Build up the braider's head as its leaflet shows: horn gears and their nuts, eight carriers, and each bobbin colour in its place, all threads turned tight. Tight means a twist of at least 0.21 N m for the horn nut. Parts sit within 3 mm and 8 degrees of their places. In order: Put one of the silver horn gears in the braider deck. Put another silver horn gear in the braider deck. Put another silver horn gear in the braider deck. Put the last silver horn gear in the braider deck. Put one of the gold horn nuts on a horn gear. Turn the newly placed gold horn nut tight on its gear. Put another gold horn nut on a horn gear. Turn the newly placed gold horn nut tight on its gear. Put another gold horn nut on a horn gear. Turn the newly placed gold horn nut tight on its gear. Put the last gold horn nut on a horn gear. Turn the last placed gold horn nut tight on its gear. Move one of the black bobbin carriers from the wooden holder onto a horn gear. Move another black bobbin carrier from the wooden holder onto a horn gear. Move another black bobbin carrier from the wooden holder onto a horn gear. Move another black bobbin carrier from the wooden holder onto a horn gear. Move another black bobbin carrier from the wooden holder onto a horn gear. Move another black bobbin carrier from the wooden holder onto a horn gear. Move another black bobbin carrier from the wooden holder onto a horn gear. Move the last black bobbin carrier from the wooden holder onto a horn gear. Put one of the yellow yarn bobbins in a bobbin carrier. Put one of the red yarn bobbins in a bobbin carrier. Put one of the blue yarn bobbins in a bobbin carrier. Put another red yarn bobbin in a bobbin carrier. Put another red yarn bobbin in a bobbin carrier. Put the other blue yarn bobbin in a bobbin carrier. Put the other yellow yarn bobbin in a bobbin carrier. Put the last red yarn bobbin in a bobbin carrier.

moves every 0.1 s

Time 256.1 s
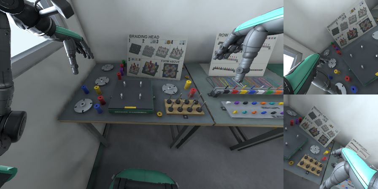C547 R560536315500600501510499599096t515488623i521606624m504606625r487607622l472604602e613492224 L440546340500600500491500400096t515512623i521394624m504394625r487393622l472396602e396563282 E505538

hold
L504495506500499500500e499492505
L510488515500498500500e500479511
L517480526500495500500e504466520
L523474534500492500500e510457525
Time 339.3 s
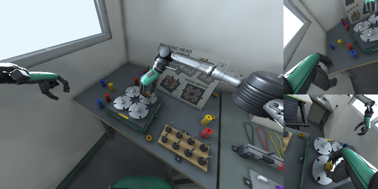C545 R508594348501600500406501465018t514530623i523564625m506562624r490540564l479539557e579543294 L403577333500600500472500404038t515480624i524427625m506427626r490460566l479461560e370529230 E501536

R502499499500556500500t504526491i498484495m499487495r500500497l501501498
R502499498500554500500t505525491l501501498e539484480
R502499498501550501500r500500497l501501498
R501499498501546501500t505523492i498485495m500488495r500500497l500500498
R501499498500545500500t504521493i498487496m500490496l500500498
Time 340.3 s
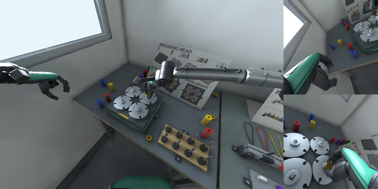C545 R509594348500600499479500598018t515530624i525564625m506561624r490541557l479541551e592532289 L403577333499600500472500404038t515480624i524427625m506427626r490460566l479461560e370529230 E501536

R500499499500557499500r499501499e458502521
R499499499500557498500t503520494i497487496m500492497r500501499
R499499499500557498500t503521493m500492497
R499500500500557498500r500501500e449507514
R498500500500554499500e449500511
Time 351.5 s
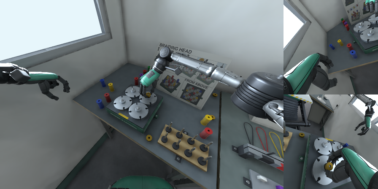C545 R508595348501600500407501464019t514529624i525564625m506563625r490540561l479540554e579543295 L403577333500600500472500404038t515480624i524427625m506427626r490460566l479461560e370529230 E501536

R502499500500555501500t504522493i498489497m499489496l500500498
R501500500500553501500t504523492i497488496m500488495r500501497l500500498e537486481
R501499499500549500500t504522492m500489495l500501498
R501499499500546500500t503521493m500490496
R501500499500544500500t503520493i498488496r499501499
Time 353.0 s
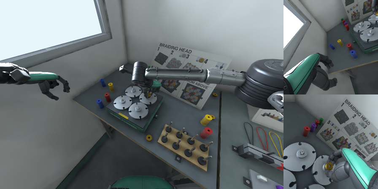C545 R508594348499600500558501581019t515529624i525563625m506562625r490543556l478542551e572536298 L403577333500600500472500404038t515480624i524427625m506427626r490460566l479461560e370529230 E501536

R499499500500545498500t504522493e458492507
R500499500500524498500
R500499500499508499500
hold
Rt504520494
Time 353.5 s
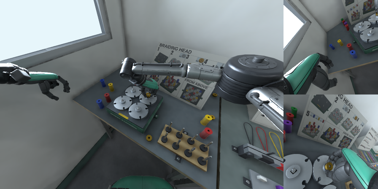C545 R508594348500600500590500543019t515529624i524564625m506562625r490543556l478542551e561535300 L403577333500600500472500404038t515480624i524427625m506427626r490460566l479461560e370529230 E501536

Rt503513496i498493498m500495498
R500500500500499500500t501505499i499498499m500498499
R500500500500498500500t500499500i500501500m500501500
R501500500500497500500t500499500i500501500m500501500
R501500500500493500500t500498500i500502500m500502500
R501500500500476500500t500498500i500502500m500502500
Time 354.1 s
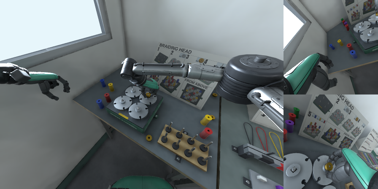C545 R508594348500600500589500546023t515527624i524565626m506564625r490543556l478542551e562534299 L403577333500600500472500404038t515480624i524427625m506427626r490460566l479461560e370529230 E501536

R501500500500458500500t500495500i500505500m500506500r500499501l500499501e535488494
R502499500500448500500t500495500i500505500m500507500r500497503l500500503
R502499499500445501500t500497500m500505500r500498506l500499504
R501499500499444501500r500499504l501498506e548493482
R501499500500444501500r500500503
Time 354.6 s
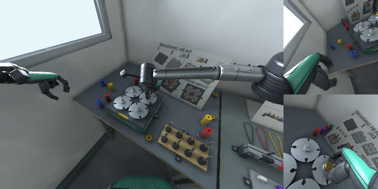C545 R508594348500600499524500597035t514522624i524571625m506571625r490540561l478540555e582530294 L403577333500600500472500404038t515480624i524427625m506427626r490460566l479461560e370529230 E501536

R500499500500444501500r500500502l500500502
R501501500500445501500r500500502l500500502e532501482
R500499501500450502500r500500502e522496486
R500499502500454502500r500500502
R499499501500457502500r500500502
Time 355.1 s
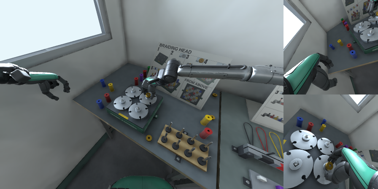C545 R508595348501600500445501583035t514522624i524571625m506571625r490540564l478539559e595529286 L403577333500600500472500404038t515480624i524427625m506427626r490460566l479461560e369529230 E501536

R500499501500458501500r500500502
R499499501500459501500l501500501
R499499501500455501500e488530508
R499500501500450501500
R499501500500445501500
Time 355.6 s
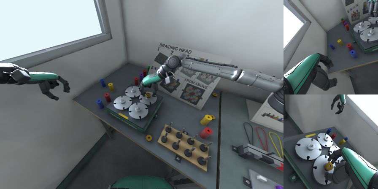C545 R508594348501600500401501514035t514522624i524571625m506571625r490540566l479539560e591540289 L403577333500600500472500404038t515480624i524427625m506427626r490460566l479461560e370529230 E501536

R498500500500444501500
R497500499500444500500
R498500500500445500500
R498499499500459500500e450494514
R499499499500480499500
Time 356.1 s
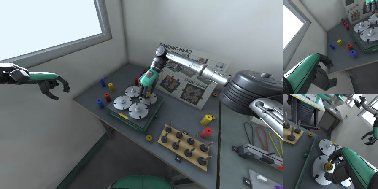C545 R507595348498600500427499431035t514522624i524571625m506571625r490540566l479539560e567543298 L403577333499600500472500404038t515480624i524427625m506427626r490460566l479461560e370529230 E501536

hold
hold
hold
Rt501505500i499496500m500496500
Rt501510500i500490500m500491500
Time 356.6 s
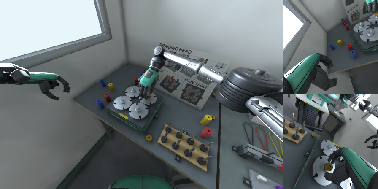C545 R507595348500600500430500428033t515523624i524571625m506571625r490540566l479539560e565542298 L403577333500600500472500404038t515480624i524427625m506427626r490460566l479461560e370529230 E501536

Rt501505499i499497499m500498499l500500499
Rt501514496i499494498m500495498r500500498l500500498
Rt502523492i498492497m500492496r500500497l500500497
Rt502520494i499492498m500492498
R499499499500506500500t503521493i499491498m500494498r500500497l501500497
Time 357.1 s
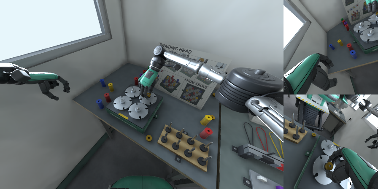C545 R508595348500600500430500428019t514530623i523565625m506563623r490540563l479540557e565542298 L403577333500600500472500404038t515480624i524427625m506427626r490460566l479461560e369529230 E501536

R500499500500526500500t504523492i499489497m499493497r500500497
R501499500500545500500t504526490i499489496m499492496l501501498
R502499499500555500500r500500497l500500498e559499480
R502499499500555500500t504527490i498485496m500490497l500500498
R502499499500554501500r500501497l500500498
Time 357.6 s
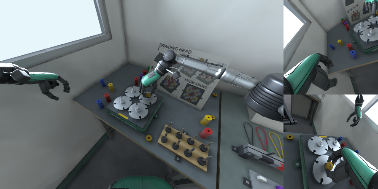C545 R508595349501600500401501490018t514531623i524565625m506563623r490540559l479540554e586542292 L403577334500600500472500404038t515480624i524427625m506427626r490460566l479461560e369529230 E501536

R501499499500552501500i497485495m500489496l500501498e534483482
R501499499500549500500
R501499499500545500500t504525491i498486495m499490496r500501499l500501499
R501499499501544500500t504523492l500501499e508488495
R501499499501544499500r499501499
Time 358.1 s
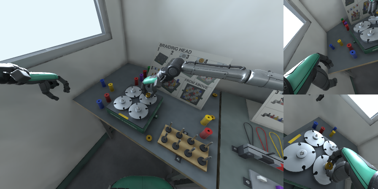C545 R509595348500600499425500566018t514531624i524564625m505563624r490541557l478541552e597534286 L403577333500600500472500404038t515480624i524427625m506427626r490460566l479461560e370529230 E501536

R501499499500545499500i498487496m500491497r499501499
R501500499500549499500
R501500500500554499500
R501500500501556498500t504522492r500501499e465499520
R500500500500557498500
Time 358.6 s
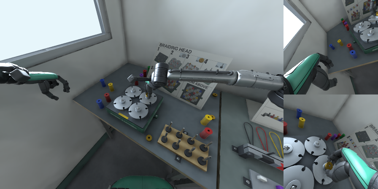C545 R509594348499600499502501600018t515531624i524565625m506562624r490542556l478542551e588534291 L403577333499600500472500404038t515480624i524427625m506427626r490460566l479461560e370529230 E501536

R500500501500557498500t503521493m500492497e452502520
R500500501500557498500i497488496m500493497
R500500501500557498500e448503514
R500500500500555498500m500494497e450495510
R500499500500537498500
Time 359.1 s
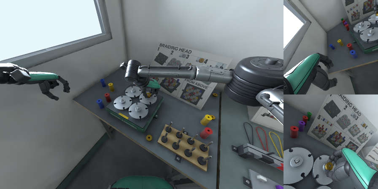C545 R508595348499600500578501563018t514529624i523564625m506562624r490543556l478542551e565535299 L403577333499600500472500404038t515480624i524427625m506427626r490460566l479461560e370529231 E501536

R500499501500517498500
hold
Rt505523492m500493497
hold
Rt503513496i499493498m500496498
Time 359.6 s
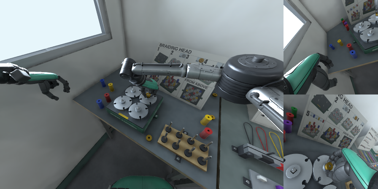C545 R508595348500600500590500543019t514530624i523564625m506562624r490543556l478542551e561534300 L403577333500600500472500404038t515480624i524427625m506427626r490460566l479461560e370529230 E501536

R501499501499499500500t500501500i500499500m500499500
R501499501499497500500t500499500i500501500m500501500
R501499501500496500500t500499500i500502500m500502500
R501500500500487500500t500499500i500502500m500503500
R502500500500469500500t500498500i500503500m500503500e526489496
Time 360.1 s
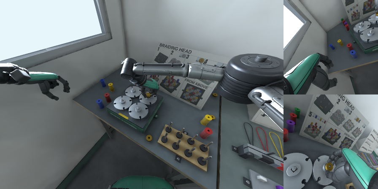C545 R508594348500600500587500550024t514527624i523566625m506564624r490543556l478542551e563534299 L403577333500600500472500404038t515480624i524427625m506427626r490460566l479461560e370529230 E501536

R502500500500453500500t500495499i500505500m500505500r500499502l500499501
R503499500500445501500t501495500m500505501r500498506l500499503
R502500499500443501500t501497500m500504501r500499505l500499503e549491484
R501499500500443501500r500499503l501498506
R500499500500444501500m500501500r500500502l500499503
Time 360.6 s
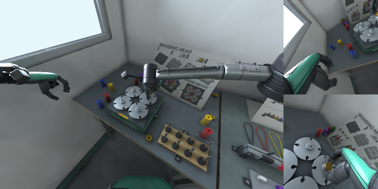C545 R509594348500600500525500597034t515522624i523571625m506570625r490541561l478540554e584529293 L403577333500600500472500404038t515480624i524427625m506427626r490460566l479461560e369529230 E501536

R500499500500444501500r500500502l500500503e537500480
R500500500500446501500r500500502l500500502
R500499501500452501500r500500502l501499502e518495488
R500499501500457502500r500500502l501500501
R500499502500458502500r500500502l501500501
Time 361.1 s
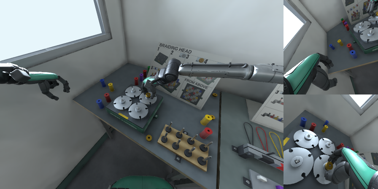C545 R509594348501600500439501579034t515522624i523571625m506571625r490541564l478539559e595528286 L403577333500600500472500404038t515480624i524427625m506427626r490460566l479461560e369529230 E501536

R500500501500458501500
R499499501500457501500e493528505
R498499501500453501500r500499501
R499501501500448501500
R498501500500445501500
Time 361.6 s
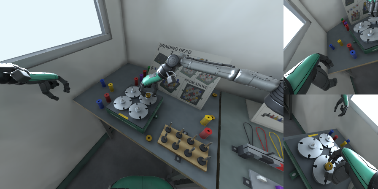C545 R508595349501600500400501506034t515522624i523571625m506571625r490540566l479539559e590540290 L403577334499600500472500404038t515480624i524427625m506427626r490460566l479461560e369529231 E501536

R498500500500444500500
R498500500500443500500
R498500499500447500500
R498499499500465500500
R500498499500485499500
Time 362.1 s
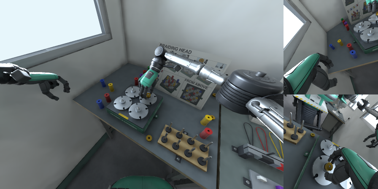C545 R507595348499600500431499428034t515522624i523571625m506571625r490540566l479539559e565543298 L403577334500600500472500404038t515480624i524427625m506427626r490460566l479461560e370529230 E501536

R502499500
hold
R500500500
Rt500506500i501496500m500495500
Rt500511500i501490500m500490500
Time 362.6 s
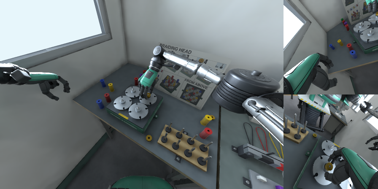C545 R508595348500600500433500426033t515523624i523570625m506570625r490540566l479539559e564543299 L403577334500600500472500404038t515480624i524427625m506427626r490460566l479461560e370529230 E501536

Rt500506500i500494500m500495500
Rt501508498i499497499m500497499r500500499l500500499
Rt502518494i498494497m500495497r500500497l500500498
Rt503528490i498488496m500489495l501500497
R500500500500512500500t503527490r500500497e515498498
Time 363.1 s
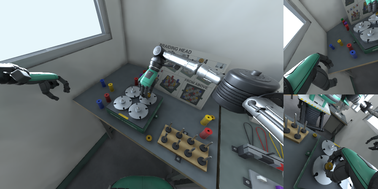C545 R508595348500600500433500426020t515530624i523566625m506563624r490540564l479539558e564543299 L403577333500600500472500404038t515480624i524427625m506427626r490460566l479461560e370529230 E501536

R500500500500532499500t503527490i498486496m500489496r500500497l501501497
R502499499500549499500i498485496
R502499499500555500500t504523491i498487496m499491497r500500497l500500498e560499480
R502499500501556501500t506526490i498486496m499490496r500500497l500500498
R502499500501555501500l500500498
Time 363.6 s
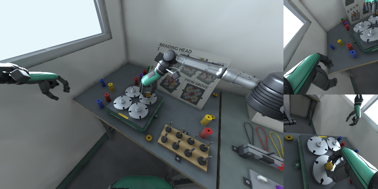C545 R508595348501600500400501492017t513531623i524565625m506562624r490540560l479540554e587541291 L403577333500600500472500404038t515480624i524427625m506427626r490460566l479461560e369529230 E501536

R502499499501552501500i498486495r500501498l500501498e533481482
R502499499500548500500i498485495r500501498l500501498
R501499499500545500500
R501500499500545500500e507495495
R501500499501545500500r499501499l500501499e501510499
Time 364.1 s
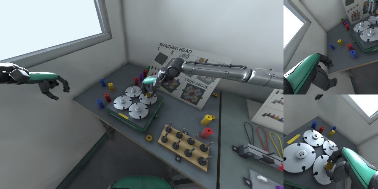C545 R509595348500600499427501568017t513531623i524565625m505562624r490541557l478541551e597534286 L403577333500600500472500404038t515480624i524427625m506427626r490460566l479461560e370529230 E501536

R501500499501548499500
R501500500500552499500
R501499500500556499500t507525491r500502499
R501499500500557498500
R501499500501547498500e463502518
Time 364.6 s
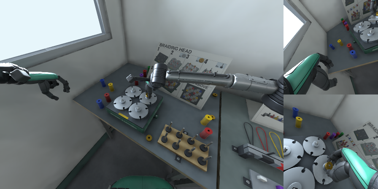C545 R509595348499600499507501600016t511532623i525565625m505562624r490543556l478542551e588538291 L403577333499600500472500404038t515480624i524427625m506427626r490460566l479461560e370529230 E501536

R500499501501527498500t509523491
Rm500492497
R500499501500502499500t510522491m500494497
hold
R500499502500503499500t510521492i496486495m501495498
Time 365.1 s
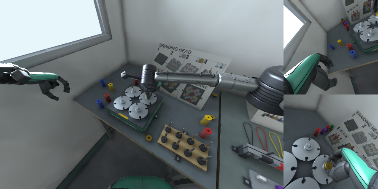C545 R509595348500600500530500595015t512532623i525565625m505560623r490543556l478542551e582538294 L403577334499600500472500404038t515480624i524427625m506427626r490460566l479461560e369529231 E501536

R499499502500520499500
R499499502500539500500t510522492
R498499502500535500500t510523491e468504510
hold
R499499502500504499500
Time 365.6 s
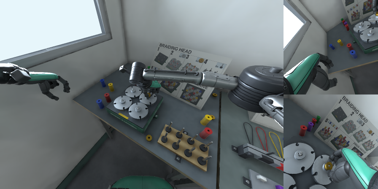C545 R509595348500600500564500577016t510532623i524564625m506560624r490543556l478542551e572540297 L403577334500600500472500404038t515480624i524427625m506427626r490460566l479461560e370529231 E501536

Rt514524491m500494497
hold
R499499502500511500500
R499499502500532500500e471494506
R499499501500540499500e464486507
